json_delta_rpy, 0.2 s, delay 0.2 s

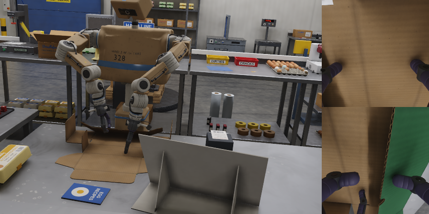R 404 -31 51, 2 31 -95, -99 -10 -5, 41, tips 0 -29 130, 0 30 128. L 481 90 18, 1 -20 -98, 100 8 0, 98, tips 0 59 146, 0 -56 146. Base. Camera 1950 437 693, -95 -13 -30, -15 99 6

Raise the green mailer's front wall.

{"right": {"grip": 0.20, "index": {"index_x": 0.0, "index_y": 0.7, "index_z": -0.8}}}
